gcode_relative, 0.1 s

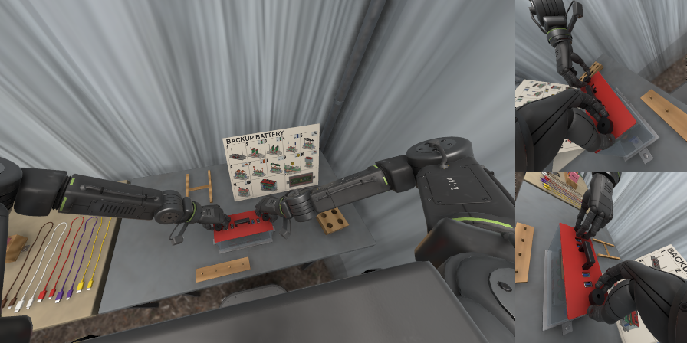R 374 -94 148, 0 0 -100, 69 72 0, 30, tips 13 18 104, 20 61 105, 5 60 105, -8 34 55, -18 33 50. L 370 77 147, 0 0 -100, -4 100 0, 30, tips 13 -18 105, 20 -61 106, 5 -61 106, -8 -34 55, -18 -33 49. Base. Camera 128 -16 753, 59 -11 -80, -19 -98 0

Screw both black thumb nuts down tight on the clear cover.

T1 G91 G1 X-0.2 Y0.3 Z0.1 A0.0 B0.0 C0.0 S30.0
T2 G91 G1 X-0.7 Y0.2 Z-0.4 A0.0 B-0.1 C4.6 S29.7
